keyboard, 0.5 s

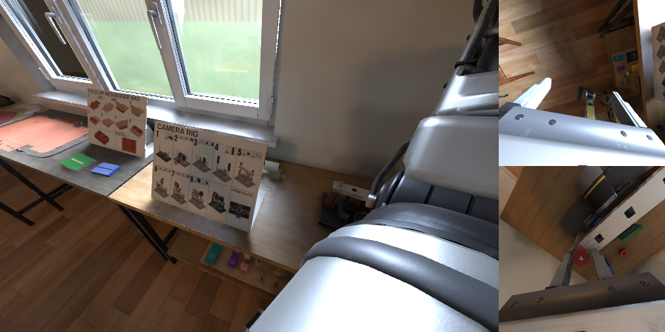R 478 383 276, -1 100 0, -58 -1 81, 37. L -442 201 4, -9 99 11, 77 0 64, 110. Base. Head -40 41. Camera 538, 0 66 75, 100 0 0

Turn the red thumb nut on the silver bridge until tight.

R> i1 q58
